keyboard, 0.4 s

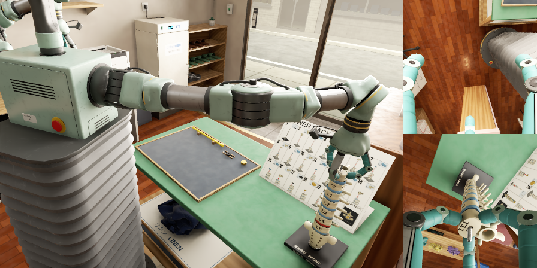R 396 474 624, 0 100 -1, 75 0 66, 29, tips 0 -21 132, 21 10 133, -21 11 133. L -578 324 1207, 0 100 0, 94 0 -34, 142, tips 0 82 147, 71 -41 147, -71 -41 147. Base. Camera 778, 2 49 87, 100 -3 0

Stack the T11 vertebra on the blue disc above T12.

R> z10 thumb 0 -8 0 index 9 4 1 middle -9 4 1
